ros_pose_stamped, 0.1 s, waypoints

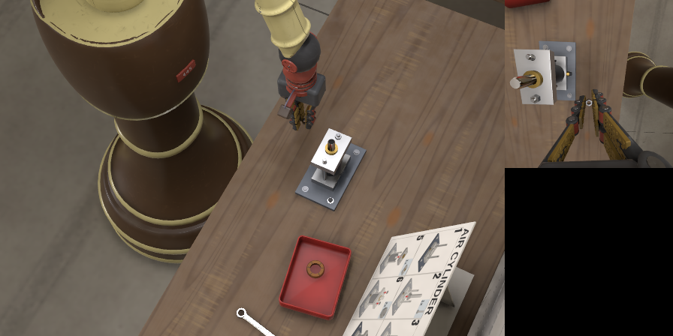R 495 77 103, 1 0 -100, -95 -30 -1, 12. Camera 1104 -602 1767, -34 28 -90, 75 66 -8
pose: {position: {x: 0.4948, y: 0.0771, z: 0.1026}, orientation: {x: -0.806, y: 0.592, z: -0.003, w: 0.003}}
gripper: {position: 0.0122}

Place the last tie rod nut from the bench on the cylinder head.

pose: {position: {x: 0.5324, y: 0.0570, z: 0.1802}, orientation: {x: -0.895, y: 0.446, z: -0.003, w: -0.002}}
gripper: {position: 0.0096}
